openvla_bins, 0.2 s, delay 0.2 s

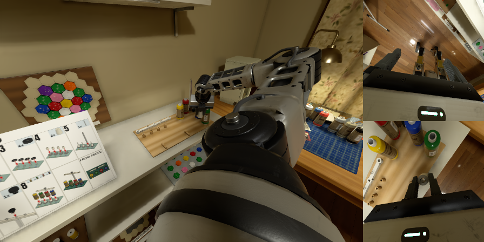R 101 -45 730, 5 49 87, 99 6 -9, 27. L -334 240 50, 0 82 58, 41 -53 74, 110. Base. Head -66 35. Camera 535, 0 -81 -58

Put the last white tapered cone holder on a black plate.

131 117 105 127 139 136 0 128 128 128 128 128 128 255 128 128 128 128 128
